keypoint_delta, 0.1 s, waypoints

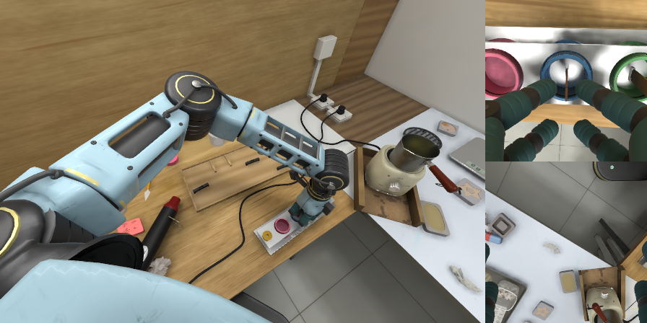R 464 157 -57, 0 100 0, -90 0 44, 112, tips 19 -66 131, 19 66 131, -19 66 131, -19 -66 131. L 181 559 244, -1 100 -1, 83 1 56, 13, tips 18 14 131, 19 -15 132, -19 -14 131, -19 14 130. Base. Head 26 51. Camera 627, 0 78 62, 100 0 0

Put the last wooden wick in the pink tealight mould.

R499500500501500500501500500 L497490504504500503497500498t500500500i500500500m500500500r500500500 B499500500 E497499
